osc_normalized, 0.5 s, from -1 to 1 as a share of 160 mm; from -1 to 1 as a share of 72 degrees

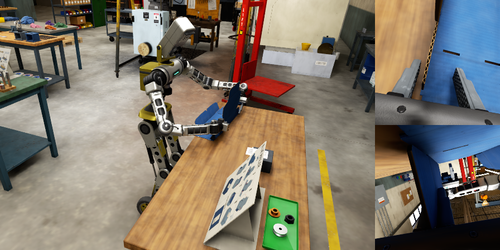R 478 -27 62, 12 96 -24, -99 13 1, 2. L 500 249 32, -7 -73 -68, -99 11 0, 50. Base. Camera 766 -1634 887, -29 84 -47, 94 34 4

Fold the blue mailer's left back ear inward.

[0.000, 0.000, 0.000, 0.000, 0.000, 0.000, 1.00, -0.298, -0.074, 0.007, 0.000, 0.000, 0.000, 0.09, 0.000, 0.000, 0.000]
